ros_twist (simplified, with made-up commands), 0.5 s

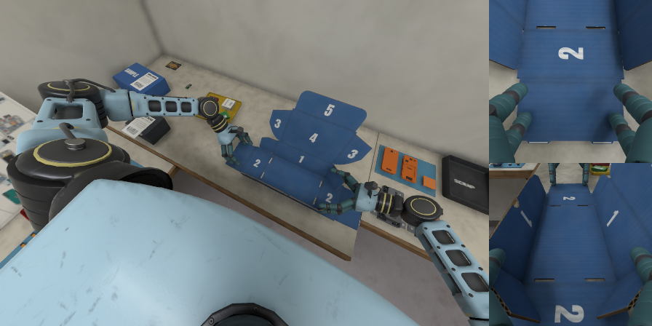R 399 -141 56, 1 88 -47, 100 -1 0, 112, tips 19 -74 125, 19 69 128, -19 74 125, -19 -76 124. L 399 206 27, -1 -57 -82, -100 1 0, 90, tips 19 53 131, 19 -53 131, -19 -53 131, -19 53 132. Base. Head 29 63. Camera 104 27 600, 40 22 -89, 48 -88 0

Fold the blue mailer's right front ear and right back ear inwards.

right_twist: {linear: {x: -0.002, y: -0.001, z: -0.004}, angular: {x: 0.00, y: 0.00, z: 0.00}}
right_gripper: {position: 0.112}
right_thumb: {thumb_x: 0.000, thumb_y: 0.000, thumb_z: 0.000}
right_index: {index_x: 0.000, index_y: 0.000, index_z: 0.000}
right_middle: {middle_x: 0.000, middle_y: 0.000, middle_z: 0.000}
right_ring: {ring_x: 0.000, ring_y: 0.000, ring_z: 0.000}
left_twist: {linear: {x: 0.000, y: 0.000, z: 0.000}, angular: {x: 0.00, y: 0.00, z: 0.00}}
left_gripper: {position: 0.090}
left_thumb: {thumb_x: 0.000, thumb_y: 0.000, thumb_z: 0.000}
left_index: {index_x: 0.000, index_y: 0.000, index_z: 0.000}
left_middle: {middle_x: 0.000, middle_y: 0.000, middle_z: 0.000}
left_ring: {ring_x: 0.000, ring_y: 0.000, ring_z: 0.000}
cmd_vel: {linear: {x: 0.000, y: 0.000}, angular: {z: 0.000}}
head: {pan: 0.00, tilt: 0.00}
